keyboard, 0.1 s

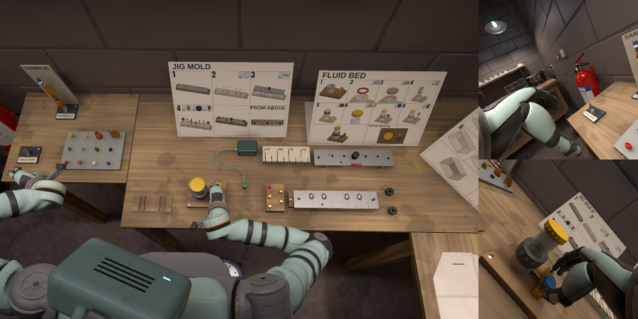R -82 1114 318, 0 98 22, -5 -22 97, 34, tips 13 16 104, 20 63 105, 6 63 105. L -654 1001 356, -26 87 42, 92 35 -15, 72, tips 13 3 105, 19 -82 106, 5 -82 105. Base. Camera 1187, 0 93 38, 100 0 0

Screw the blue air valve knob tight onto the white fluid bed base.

R> q11
